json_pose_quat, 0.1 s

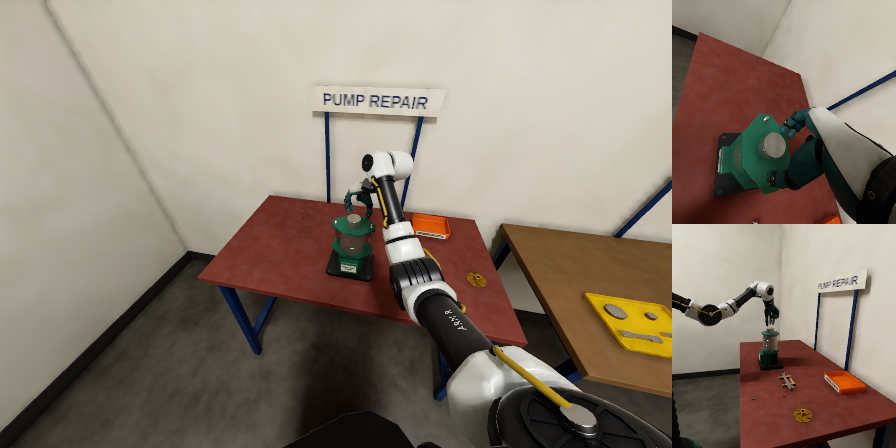R 630 -349 284, -1 0 -100, 92 40 -1, 63, tips 15 8 124, 24 86 125, 6 86 125, -10 40 66, -21 40 59. Base. Camera 74 -37 733, 73 -30 -62, -38 -92 0
{"arm": {"position": [0.630, -0.349, 0.284], "rotation": [0.005, -0.548, -0.836, 0.003], "gripper": 0.063, "thumb": [0.015, 0.008, 0.124], "index": [0.024, 0.086, 0.125], "middle": [0.006, 0.086, 0.125], "ring": [-0.010, 0.040, 0.066], "little": [-0.021, 0.040, 0.059]}, "base": [0.000, 0.000, 0.000]}

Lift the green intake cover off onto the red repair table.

{"arm": {"position": [0.647, -0.339, 0.257], "rotation": [0.002, -0.552, -0.834, 0.003], "thumb": [0.015, 0.007, 0.124], "middle": [0.006, 0.085, 0.125], "little": [-0.021, 0.040, 0.060]}}
